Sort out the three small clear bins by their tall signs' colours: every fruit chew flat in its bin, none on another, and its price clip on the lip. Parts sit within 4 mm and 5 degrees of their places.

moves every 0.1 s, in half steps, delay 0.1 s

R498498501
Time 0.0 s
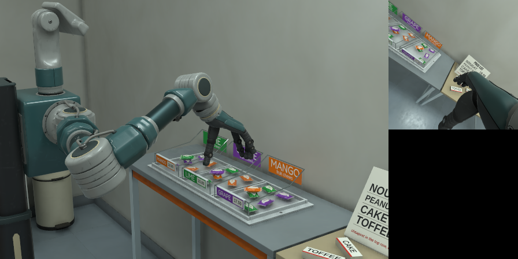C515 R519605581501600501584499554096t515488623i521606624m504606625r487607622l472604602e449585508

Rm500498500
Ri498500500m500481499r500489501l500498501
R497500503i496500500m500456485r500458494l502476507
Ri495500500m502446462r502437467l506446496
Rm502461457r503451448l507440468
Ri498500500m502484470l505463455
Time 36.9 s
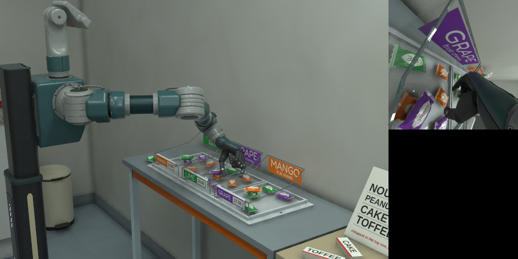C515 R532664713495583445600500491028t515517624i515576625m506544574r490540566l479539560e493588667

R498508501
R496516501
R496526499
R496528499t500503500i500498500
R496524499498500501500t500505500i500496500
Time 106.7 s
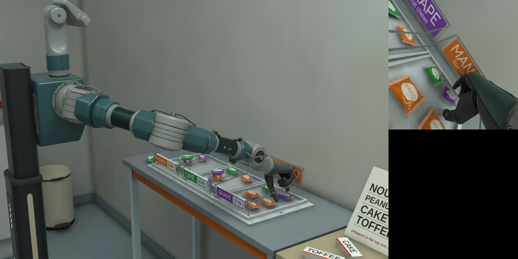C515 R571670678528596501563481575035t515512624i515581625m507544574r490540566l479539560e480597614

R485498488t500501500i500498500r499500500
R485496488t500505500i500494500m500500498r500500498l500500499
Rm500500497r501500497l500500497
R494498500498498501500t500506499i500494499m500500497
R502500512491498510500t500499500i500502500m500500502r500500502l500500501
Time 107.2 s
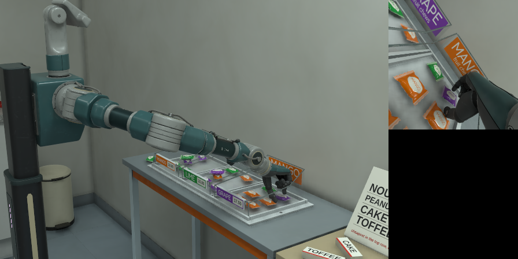C515 R568670675528596501564481575025t515518624i515574625m507544572r490540564l479539558e478596612

R509504520481500517500t500501500i500499500
R509506520479500518500t500503500i500497500
R504510511482500515500t500505500i500496500
R499506503490500508500t500504500i500496500
Rt500501500i500499500
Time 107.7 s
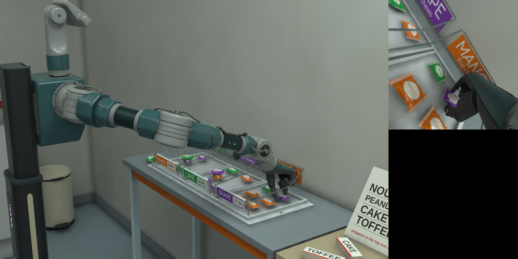C515 R570672677516598488564499577021t515522624i515571625m507544574r490540566l478539559e483596620

Rt501505499i501495499m500500498r500501498l501500499
Rm500500497r500500497l501500497
Rt501506499i501494499m500500497r500500497
Ri500495499m500500497r500500497l500500497
R494500502m500500497r500500497
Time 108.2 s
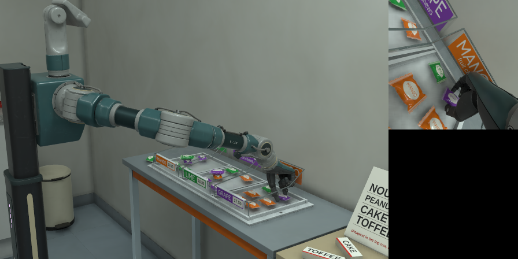C515 R570672677515598487564501577019t515523624i516570625m507544571r490540563l479539556e484596621

R487488507498502501500
R478470516500504500500m500500497r500501498l500501499
R458438532500506500500t501504500l500501499
R438414545500508500500t500503500i500496500m500500499e488456472
R425398558500512500500i501496500m500500501
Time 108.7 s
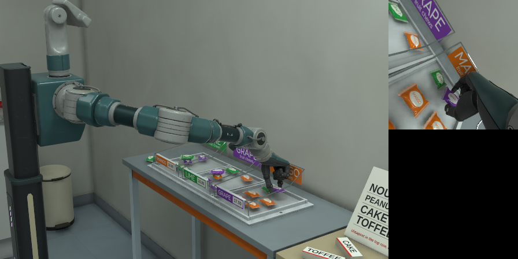C515 R564663682514598485567501575019t515523624i515570625m507544567r490541560l478540554e482593618

R418396569501514502500t500504499
R417408576501516502500r500500501l500500501
R417428578500516500500
R419460577500516500500t500506499i500494499
R420492573499514503500r500501499l501500499
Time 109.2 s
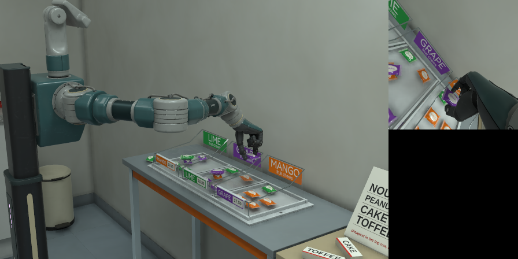C515 R544640700514598484576500565020t515522624i515570625m507544568r490541560l478540555e481584616

R428526566499514503500m500500499e523502541
R437554556500512500500e522510543
R455580539500508500500i501495499e519524536
R470594523500506500500t500505499i501496499e512534528
R485584512m500500501
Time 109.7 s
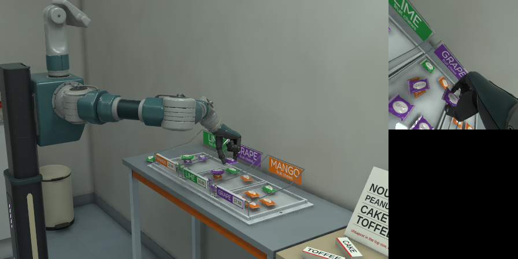C515 R528652714511598482582501557019t515523624i515570625m507544567r490542560l479540554e487586627

R492568503r499500501l500500501
R497540499i500495499
R498516501
R498502501
R498500501
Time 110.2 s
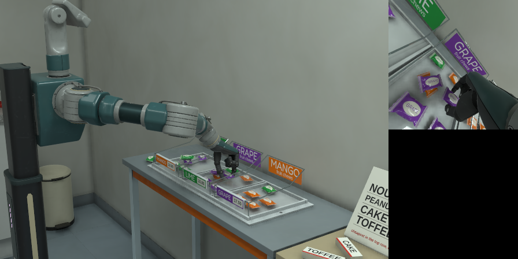C515 R527665714511598482583500556019t515523624i515570625m507544568r490542560l479540555e488592630

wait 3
R496498501
hold
R498504501
R498514501500502500500
R498522501500504500500
R498524501t500503500i500496500
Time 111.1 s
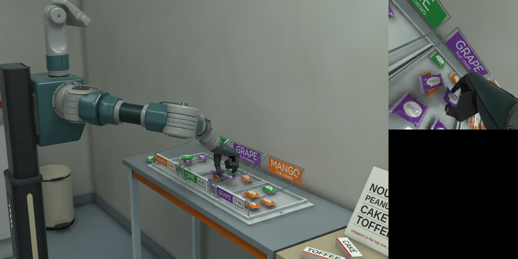C515 R527667714511598482584500555019t515523624i515570625m507544568r490542560l479540555e488593630

R498518501t500501500i500499500
R497514499t500499500i500501500
Rt500499500
Rt500498500i500502500
Rt500498500i500503500
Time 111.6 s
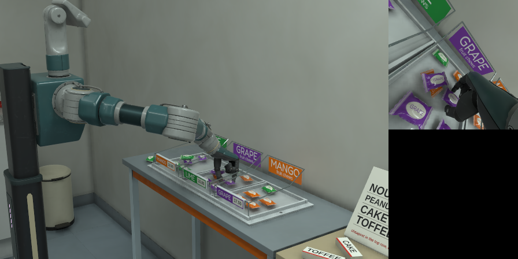C515 R527671714511598483584500554022t515521624i515571625m507544568r490542560l479540555e488595631

hold
Ri500503500
Ri500503500
R498498501
R498488501499498498500i500503500
R501472502499494496500
R505456507497478492500i501500500m500500503r500500502l500500502
R508452512497462491500t500496500i500502500m500500504l500499503e496470482
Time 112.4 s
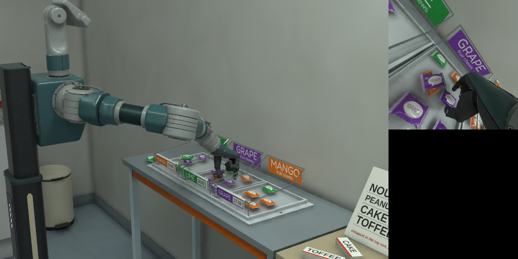C515 R528668715513598482582499557025t514519624i515576625m507544568r490542561l479540555e488594630

R514466514495450485500t500491500i500508500m500500505r500500502
R518486515493442481500t501486500i500513500r500500502l501499503
R520498514493436481500t500488500i500511500r500500502
R520500514493436481500t500493500m499500501
R520498514493436481500t500497500r500499501e502478499
